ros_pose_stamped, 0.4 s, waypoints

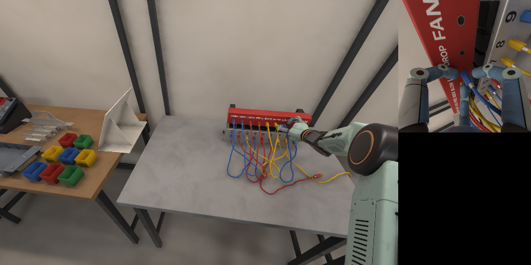R 775 -129 1031, 89 26 -38, -46 48 -75, 29, tips 0 -21 131, 20 12 132, -20 11 132. Base. Camera 52 222 1565, 75 11 -66, 14 -99 0
pose: {position: {x: 0.7753, y: -0.1287, z: 1.0312}, orientation: {x: -0.478, y: 0.680, z: -0.180, w: 0.525}}
gripper: {position: 0.0290}
thumb: {thumb_x: 0.0000, thumb_y: -0.0207, thumb_z: 0.1314}
index: {index_x: 0.0203, index_y: 0.0119, index_z: 0.1324}
middle: {middle_x: -0.0203, middle_y: 0.0113, middle_z: 0.1321}
base: {forward: 0.0000, left: 0.0000, turn_left: 0.000}

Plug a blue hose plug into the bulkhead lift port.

pose: {position: {x: 0.7547, y: -0.1261, z: 1.0268}, orientation: {x: -0.480, y: 0.681, z: -0.178, w: 0.524}}
gripper: {position: 0.0171}
thumb: {thumb_x: 0.0000, thumb_y: -0.0165, thumb_z: 0.1325}
index: {index_x: 0.0139, index_y: 0.0076, index_z: 0.1325}
middle: {middle_x: -0.0139, middle_y: 0.0081, middle_z: 0.1322}
base: {forward: 0.0002, left: 0.0000, turn_left: 0.000}
